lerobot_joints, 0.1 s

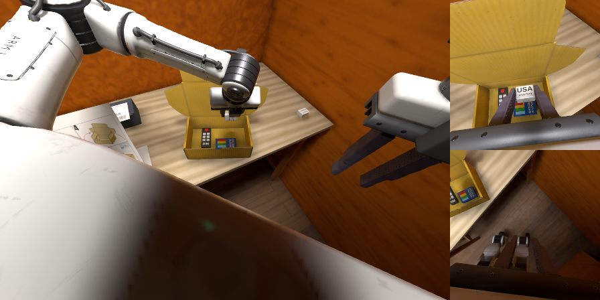R joints 115 42 -91 122 -65 93 86, 335 -141 1085, 0 0 -100, -9 -100 0, 39. L joints 100 33 -108 113 62 -86 -69, 514 176 959, 47 24 -85, 45 -89 -1, 45. Torso joints 388. Base. Head 24 57. Camera 134 28 1344, 49 22 -84, 41 -91 0
{"right_j1.pos": 115.3, "right_j2.pos": 42.1, "right_j3.pos": -90.7, "right_j4.pos": 122.4, "right_j5.pos": -65.4, "right_j6.pos": 93.5, "right_j7.pos": 86.2, "right_grip.pos": 31, "left_j1.pos": 99.9, "left_j2.pos": 32.9, "left_j3.pos": -107.8, "left_j4.pos": 113.4, "left_j5.pos": 62.5, "left_j6.pos": -86.0, "left_j7.pos": -69.5, "left_grip.pos": 35, "t1.pos": 388.4, "forward.pos": 0.0, "left.pos": 0.0, "turn_left.pos": 0.0, "pan.pos": 24.1, "tilt.pos": 57.3}

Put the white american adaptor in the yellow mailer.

{"right_j1.pos": 115.4, "right_j2.pos": 42.1, "right_j3.pos": -90.7, "right_j4.pos": 122.5, "right_j5.pos": -65.4, "right_j6.pos": 93.5, "right_j7.pos": 86.3, "right_grip.pos": 31, "left_j1.pos": 97.3, "left_j2.pos": 34.1, "left_j3.pos": -109.4, "left_j4.pos": 108.8, "left_j5.pos": 58.8, "left_j6.pos": -81.3, "left_j7.pos": -72.8, "left_grip.pos": 31, "t1.pos": 388.4, "forward.pos": 0.2, "left.pos": 0.0, "turn_left.pos": 0.0, "pan.pos": 24.2, "tilt.pos": 57.3}
